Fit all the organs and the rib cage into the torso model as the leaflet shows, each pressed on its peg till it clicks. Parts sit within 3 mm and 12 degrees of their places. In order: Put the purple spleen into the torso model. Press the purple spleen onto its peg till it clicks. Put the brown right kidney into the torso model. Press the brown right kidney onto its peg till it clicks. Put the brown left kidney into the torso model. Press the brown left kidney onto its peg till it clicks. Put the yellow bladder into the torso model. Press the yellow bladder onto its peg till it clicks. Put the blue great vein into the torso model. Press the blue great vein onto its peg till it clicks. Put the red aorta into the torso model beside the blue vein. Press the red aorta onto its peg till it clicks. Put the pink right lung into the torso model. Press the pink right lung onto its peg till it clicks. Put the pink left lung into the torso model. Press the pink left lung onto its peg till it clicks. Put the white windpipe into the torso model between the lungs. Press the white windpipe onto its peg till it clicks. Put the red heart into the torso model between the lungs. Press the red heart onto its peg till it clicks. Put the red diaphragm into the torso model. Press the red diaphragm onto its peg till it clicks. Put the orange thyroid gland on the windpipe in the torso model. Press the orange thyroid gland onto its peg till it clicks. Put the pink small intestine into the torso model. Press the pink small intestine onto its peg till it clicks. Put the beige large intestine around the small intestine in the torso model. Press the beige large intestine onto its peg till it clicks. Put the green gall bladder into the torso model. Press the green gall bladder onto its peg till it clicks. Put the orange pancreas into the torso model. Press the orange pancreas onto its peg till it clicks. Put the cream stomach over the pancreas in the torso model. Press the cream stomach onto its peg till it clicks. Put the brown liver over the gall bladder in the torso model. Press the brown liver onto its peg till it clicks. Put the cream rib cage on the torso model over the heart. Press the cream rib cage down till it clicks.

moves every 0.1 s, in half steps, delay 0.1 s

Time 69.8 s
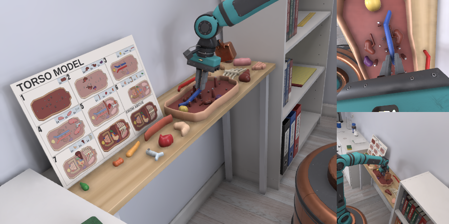C528 R512624520479598500422483560011

hold
hold
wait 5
R501508498496496505500
R501518498494494508500
R503526500494494508500
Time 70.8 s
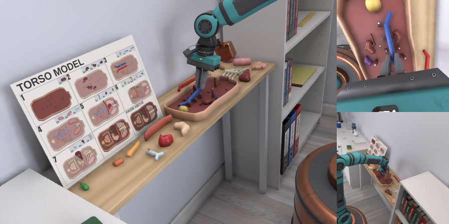C528 R512625520478598498421483559010

R503524500
R503520500
R501514498
R501508498
R501508498500500500507
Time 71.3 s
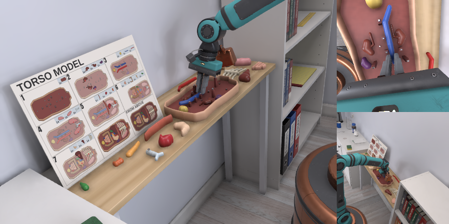C528 R512629520475597496420482558009

hold
hold
hold
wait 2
R501492498
R501478498
